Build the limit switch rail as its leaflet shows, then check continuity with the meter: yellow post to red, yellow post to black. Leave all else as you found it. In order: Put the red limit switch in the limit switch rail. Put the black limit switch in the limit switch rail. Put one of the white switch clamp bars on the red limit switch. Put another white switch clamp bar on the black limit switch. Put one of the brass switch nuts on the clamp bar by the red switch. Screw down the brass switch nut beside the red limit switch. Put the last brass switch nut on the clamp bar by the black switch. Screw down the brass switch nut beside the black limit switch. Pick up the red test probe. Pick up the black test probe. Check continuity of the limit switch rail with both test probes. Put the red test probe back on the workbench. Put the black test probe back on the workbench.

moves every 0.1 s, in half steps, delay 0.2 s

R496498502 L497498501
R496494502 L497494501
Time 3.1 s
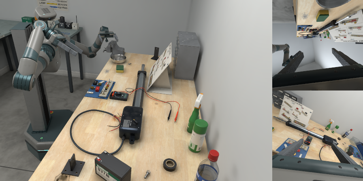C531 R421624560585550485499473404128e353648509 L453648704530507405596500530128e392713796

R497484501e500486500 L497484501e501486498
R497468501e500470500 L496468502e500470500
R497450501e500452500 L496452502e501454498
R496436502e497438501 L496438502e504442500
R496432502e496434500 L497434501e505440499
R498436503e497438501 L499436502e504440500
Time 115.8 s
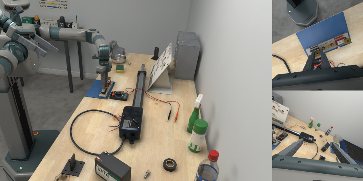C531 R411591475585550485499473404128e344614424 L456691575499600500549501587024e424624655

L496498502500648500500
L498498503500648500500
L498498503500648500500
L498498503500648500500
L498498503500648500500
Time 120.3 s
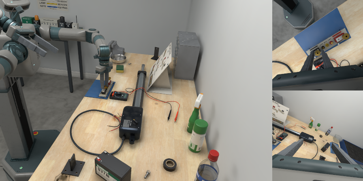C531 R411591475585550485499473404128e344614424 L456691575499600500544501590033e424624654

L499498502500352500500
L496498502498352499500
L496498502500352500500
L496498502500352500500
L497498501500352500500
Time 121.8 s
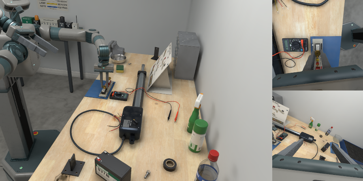C531 R411591475585550485499473404128e344614424 L456691575500600500400500503024e424625655

L499500502500642500500
L499500502498646499500
L499500502498648499500
L499500502498648499500
L499500502500648500500
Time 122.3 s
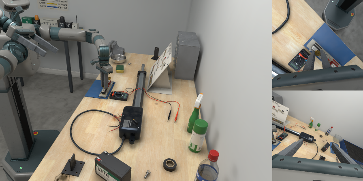C531 R411591475585550485499473404128e344614424 L456691575499600499439500579024e424624655

L499500502500648500500
L499500502500648500500
L499500502498650499500
L499500502498650499500
L499500502498648499500
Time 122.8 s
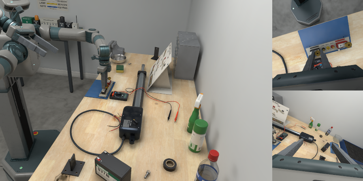C531 R411591475585550485499473404128e344614424 L456691575499600500538501593024e424624654

L499498502498648499500
L499498502498648499500
L497498501500648500500
L497500501500648500500
L497500501500648500500
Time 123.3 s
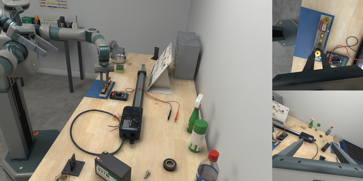C531 R411591475585550485499473404128e344614424 L456692576499600500599501514024e424624654

L497500501500650500500
L497500501500650500500
L497500501500648500500
L497500501500648500500
L497500501500648500500
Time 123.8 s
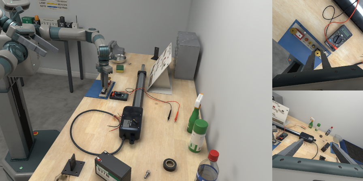C531 R411591475585550485499473404128e344614424 L456692575500600501562501421024e424623654

L497500501500648500500
L497500501500648500500
L497500501500648500500
L497500501500648500500
L496500502500616500500
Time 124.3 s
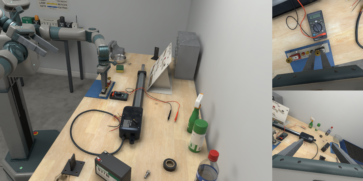C531 R411591475585550485499473404128e344614424 L456692575501600500473501404024e424623654

L496500502500570500500
hold
hold
L498500503500502500500
hold
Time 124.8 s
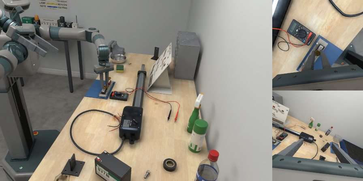C531 R411591475585550485499473404128e344614424 L456692575501600500416501445024e424623655

hold
L498500503500500500510
L498500503500500500509
L497498501
L497496501
L497496501500486500500
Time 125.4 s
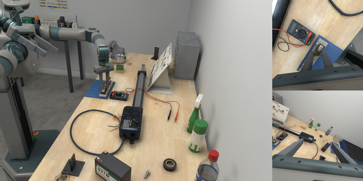C531 R411591475585550485499473404128e344614424 L456692575501600500416500446033e424623655

L497498501500446500500
L496498502501402503500
L496498502499372502500
L498498503499360502500
L498498503500358500500
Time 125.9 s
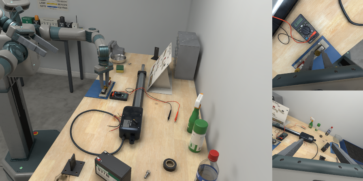C531 R411591475585550485499473404128e344614424 L456692575500600500430500428033e424623655

L498498503500356500500
L497498501500356500500
L497498501500356500500
L497498501500356500500
L499498502500356500500
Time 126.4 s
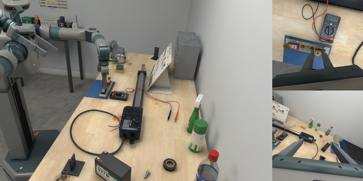C531 R411591475585550485499473404128e344614424 L456692576500600500532500405033e424623655

L499498502500356500500
L498498503500356500500
L496498502500356500500
L496498502500356500500
L497498501501356498500
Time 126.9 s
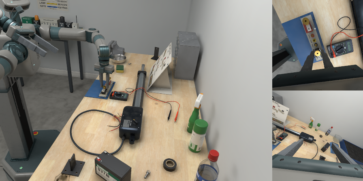C531 R411591475585550485499473404128e344614424 L456692575500600500595500467033e424623655

L499498502501356498500
L499498502501358498500
L498498503498366499500
L496498502498392499500
L496498502498420499500
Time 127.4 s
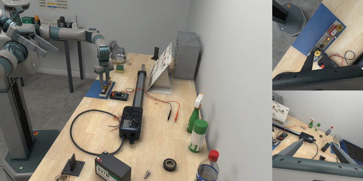C531 R411591475585550485499473404128e344614424 L456692575500600500571500570033e424623654

L497498501500442500500e501510491
L497498501500450500500
L497498501500452500500
L497498501500444500500
L499498502500416500500
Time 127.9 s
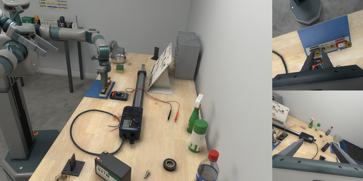C531 R411591475585550485499473404128e344614424 L456692575500600500525500597033e424624655

L499498502500388500500
L498498503500368500500
L496498502500374500482
L496498502500412500500
L496498502500452500500
